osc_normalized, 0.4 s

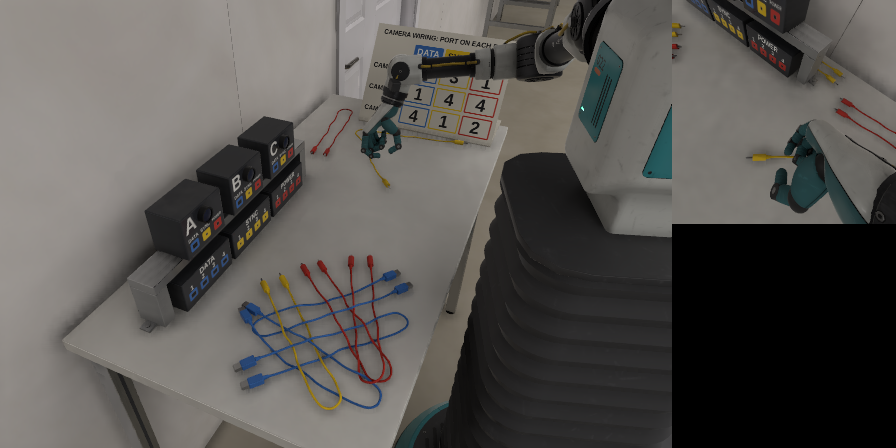R 355 -489 60, -37 34 -86, 92 2 -39, 11, tips 17 28 106, 17 65 107, 6 44 75, -10 40 66, -22 39 60. Base. Camera 363 649 722, 8 -78 -62, -99 -11 1

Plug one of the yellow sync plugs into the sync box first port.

[0.017, 0.007, -0.039, 0.212, -0.239, 0.303, 0.77, 0.000, 0.000, 0.000, 0.000, 0.000, 0.000, 0.000, 0.000, 0.000, 0.000, 0.000, 0.000, 0.000, 0.000, 0.000, 0.000, 0.000, 0.000]
